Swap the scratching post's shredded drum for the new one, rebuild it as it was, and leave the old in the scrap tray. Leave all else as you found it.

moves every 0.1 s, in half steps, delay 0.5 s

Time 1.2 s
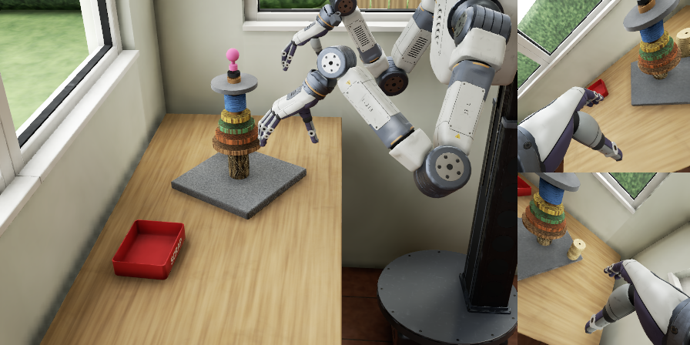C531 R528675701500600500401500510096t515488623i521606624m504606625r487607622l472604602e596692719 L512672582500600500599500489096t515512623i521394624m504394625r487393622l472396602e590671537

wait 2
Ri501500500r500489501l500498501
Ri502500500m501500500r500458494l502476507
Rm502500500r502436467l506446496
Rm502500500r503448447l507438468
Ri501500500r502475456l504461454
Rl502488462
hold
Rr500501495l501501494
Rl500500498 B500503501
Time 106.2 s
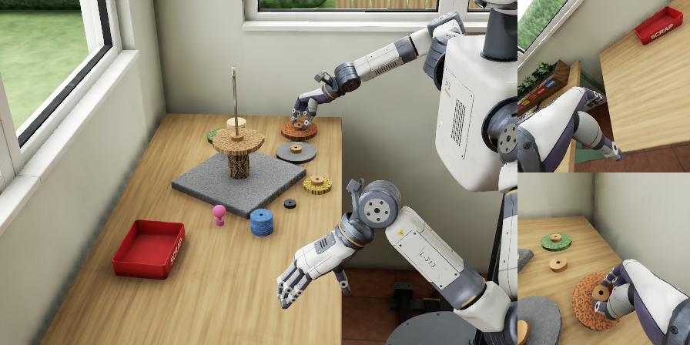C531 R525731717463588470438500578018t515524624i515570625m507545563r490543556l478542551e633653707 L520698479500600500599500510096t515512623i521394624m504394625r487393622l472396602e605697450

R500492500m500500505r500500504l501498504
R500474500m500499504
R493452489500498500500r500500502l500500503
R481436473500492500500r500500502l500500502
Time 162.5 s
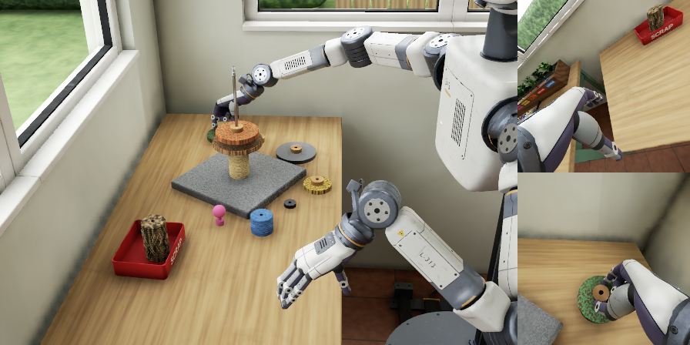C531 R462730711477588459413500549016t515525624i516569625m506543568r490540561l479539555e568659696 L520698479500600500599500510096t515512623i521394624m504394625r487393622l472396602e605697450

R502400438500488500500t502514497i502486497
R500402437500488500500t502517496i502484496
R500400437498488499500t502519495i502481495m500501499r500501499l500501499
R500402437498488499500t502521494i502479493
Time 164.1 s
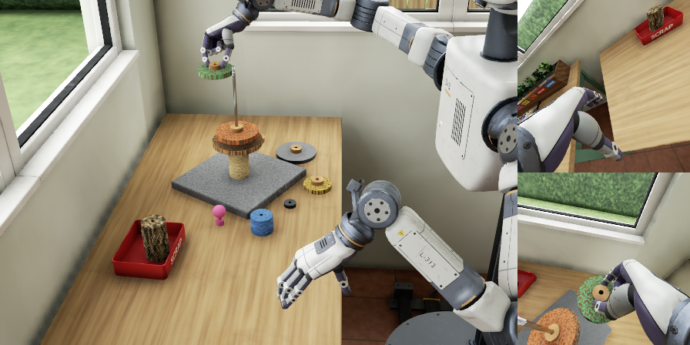C531 R464656670487588455404500527016t515525624i515569625m506545563r490543556l478542551e574635701 L520698479500600500599500510096t515512623i521394624m504394625r487393622l472396602e605697450

R544498438t502519495i503481495
R528510454t502521494i504479494
R512510472498498499500t501514496i502486496
R504508486t501511497i501489497
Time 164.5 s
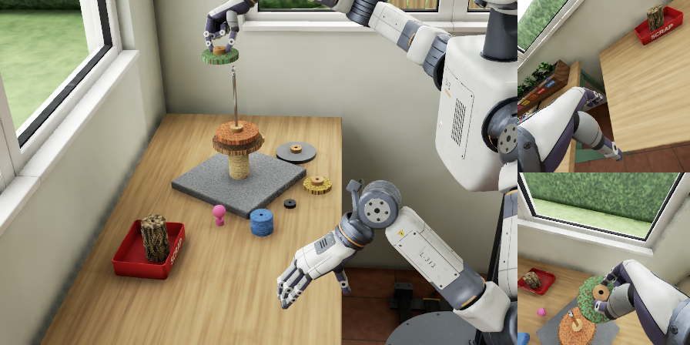C531 R470641656491588454402500519017t515525624i515569625m506545563r490543556l478542551e571631699 L520698478500600500599500510096t515512623i521394624m504394625r487393622l472396602e605697450

hold
Rt501511498
hold
hold
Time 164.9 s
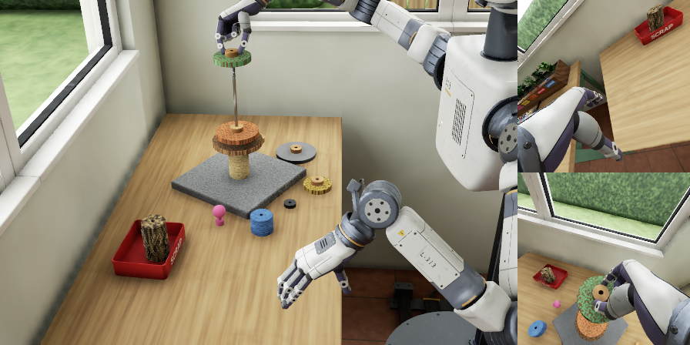C531 R478640644493588454401499514016t515526624i516569625m506545562r490543556l478542551e573629700 L520698479500600500599500510096t515512623i521394624m504394625r487393622l472396602e605697450

R500506500
R500510500
R500512500
R500510500
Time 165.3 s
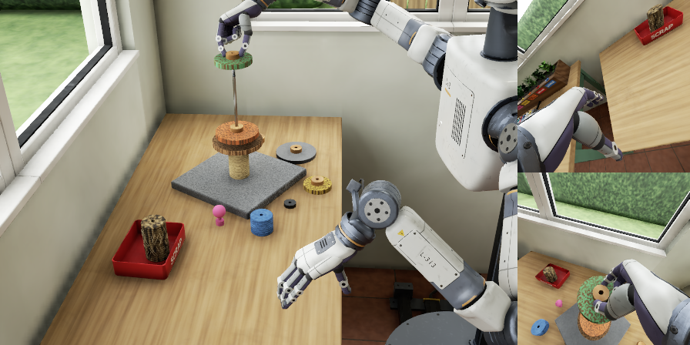C531 R478641643494588453401500513017t515525624i515569625m506545562r490543556l478542551e573630700 L520698479500600500599500510096t515512623i521394624m504394625r487393622l472396602e605697450

R500512500
R500512500
hold
hold
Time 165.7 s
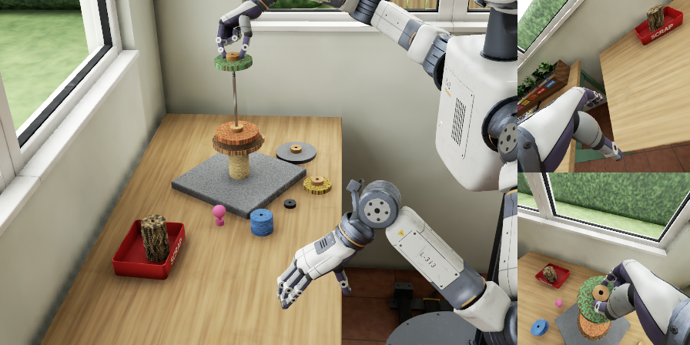C531 R478642643494588453401500513017t515525624i515569625m506545562r490543556l478542551e573630700 L520698479500600500599500510096t515512623i521394624m504394625r487393622l472396602e605697450

hold
R501518498
R500536500
R500558500
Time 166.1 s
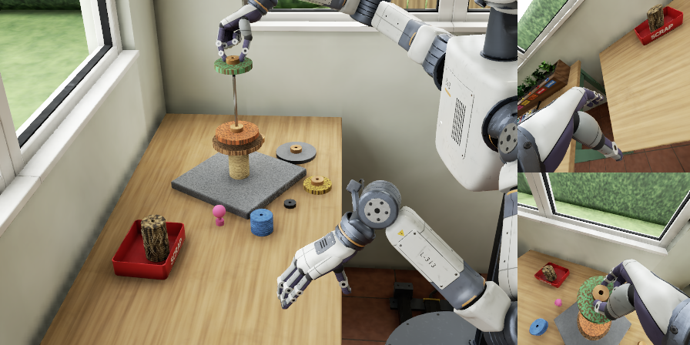C531 R478644643494588453401500513017t515525624i515569625m506545562r490543556l478542551e574631701 L520698479500600500599500510096t515512623i521394624m504394625r487393622l472396602e605697450

R499568502
R500586500
R500596500
R500606500
R501602503e511514504
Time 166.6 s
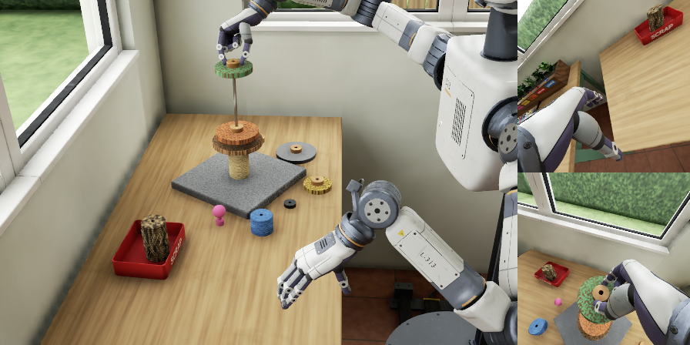C531 R478647643494588453401500513017t515525624i515569625m506545562r490543556l478542551e574632701 L520698478500600500599500510096t515512623i521394624m504394625r487393622l472396602e605697450

R502594501
R500578500t500509498i501492498
R501558498t500503500i500497500
R500538500t500499500i500501500
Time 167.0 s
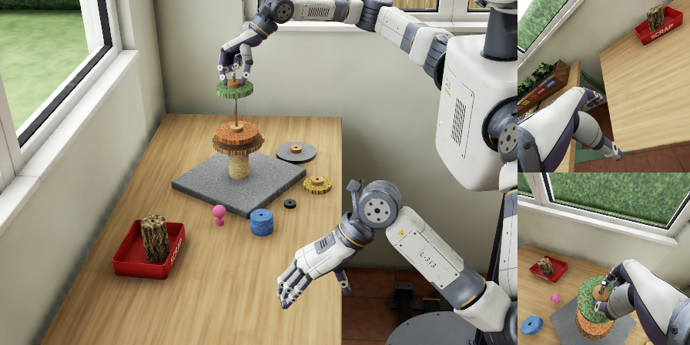C531 R478663643494588453401500513017t515525624i515569625m506545562r490543556l478542551e577636703 L520698478500600500599500510096t515512623i521394624m504394625r487393622l472396602e605697450

R500518500t500497500i500503500
Rt500495500i500505500
R500502500t500491500i500508500m500499505r500498504l501498504
Ri500506500m500498507l500499503
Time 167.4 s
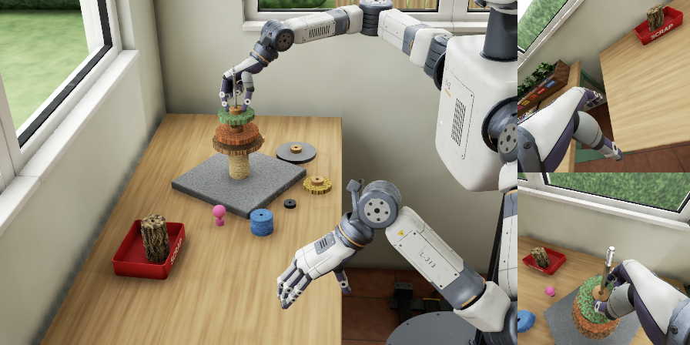C531 R478681643494588453401500513017t515525624i515569625m506545562r490543556l478542551e578639703 L520698479500600500599500510096t515512623i521394624m504394625r487393622l472396602e605697450

Rt500495500m500499508r500498507l501498506
Rm500500506r500500504l500499503
R502498501m500500505r500500504l500500502
R502484508r500500502l500500502
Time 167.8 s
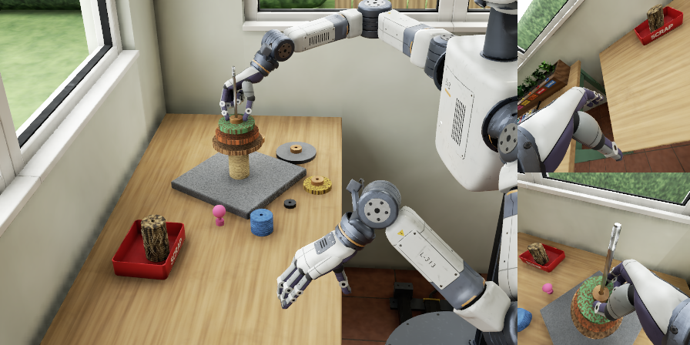C531 R478686643494588453401500513022t515522624i515572625m506545562r490543556l478542551e578640703 L520698479500600500599500510096t515512623i521394624m504394625r487393622l472396602e605697450

R505470519r500500502
R518460541500498500500t500501500r500500502
R536464552500492500500l500500501
R567482528500480500500r500499501l500500501
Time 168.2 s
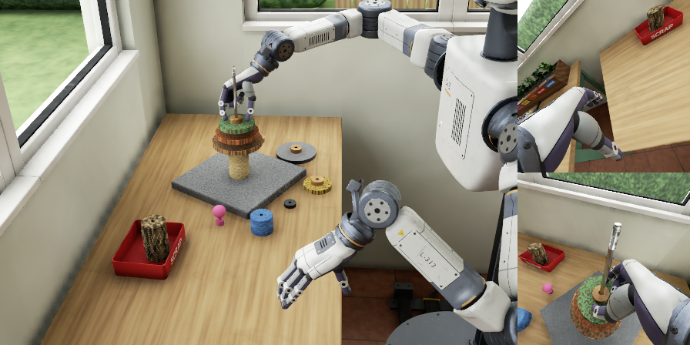C531 R478686643494588453401500513030t515516624i515578625m506544571r490541562l478540556e578640703 L520698478500600500599500510096t515512623i521394624m504394625r487393622l472396602e605697450

R592502487500468500500r500499501
R605524460500460500500
R606538456500458500500
R599554459500460500500l501499501
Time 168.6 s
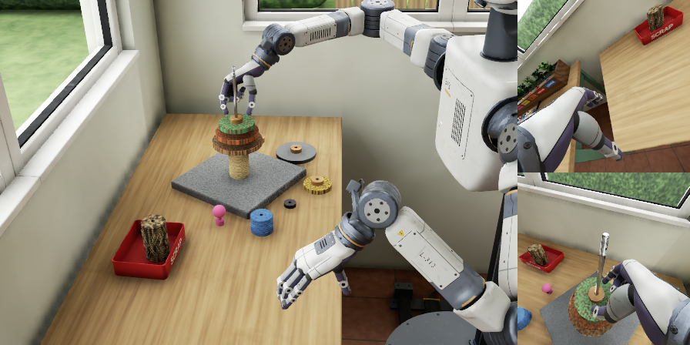C531 R479682647494588453401500513031t515515625i515578625m506543574r490541565l478540558e581640704 L520698478500600500599500510096t515512623i521394624m504394625r487393622l472396602e605697450

R593566462500462500500
R586578465499464497500
R581584467499466497500
R575590468498468499500
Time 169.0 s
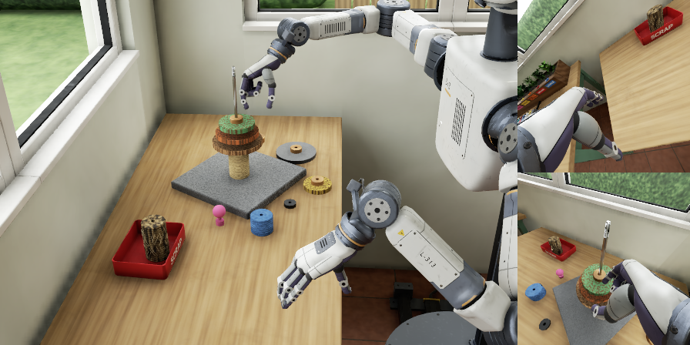C531 R495681648502588453400500495030t515516625i515578625m506543574r490540566l478540559e593642708 L520698479500600500599500510096t515512623i521394624m504394625r487393622l472396602e605697450

R569592471500468500500
R558592477500470500500
R546586481500474500500
R529570487500484500500
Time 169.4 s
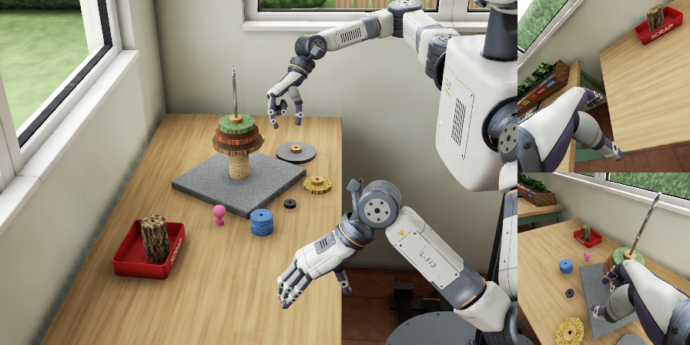C531 R512691641512589455404499473030t515516625i515578625m506543574r490540566l479539560e602643710 L520698479500600500599500510096t515512623i521394624m504394625r487393622l472396602e605697450

R515548495
R507526497500498500500
hold
hold
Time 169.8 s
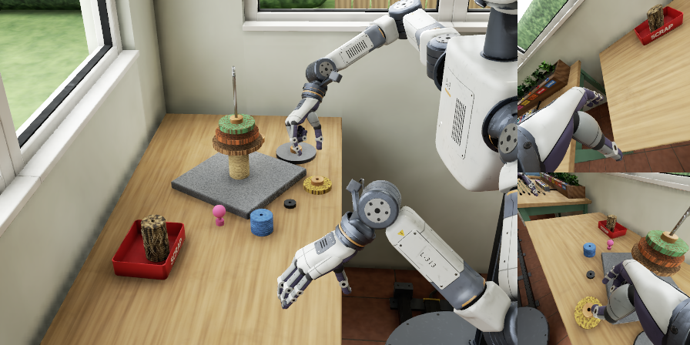C531 R528711635523588459413500450030t515516625i515578625m506543574r490540566l479539560e603643710 L520698479500600500599500510096t515512623i521394624m504394625r487393622l472396602e605697450

hold
hold
R499520502
R502538501
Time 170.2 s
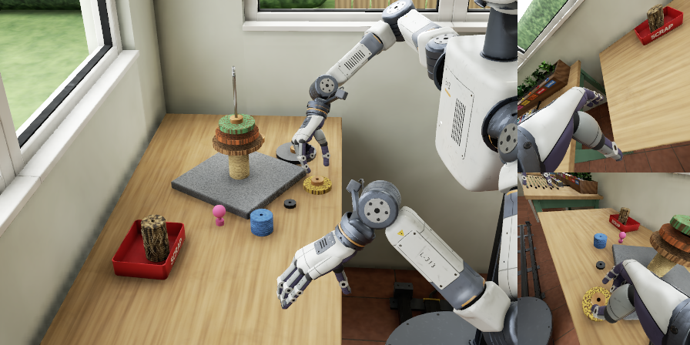C531 R532721634526588461417500444030t515516625i515578625m506543574r490540566l479539560e599644709 L520698479500600500599500510096t515512623i521394624m504394625r487393622l472396602e605697450

R502550501
R500544500t500506500i500494500
R500530500t500512500i500488500
R500516500t500509500i500491500
Rt500507499i501493499r500500499l500500499
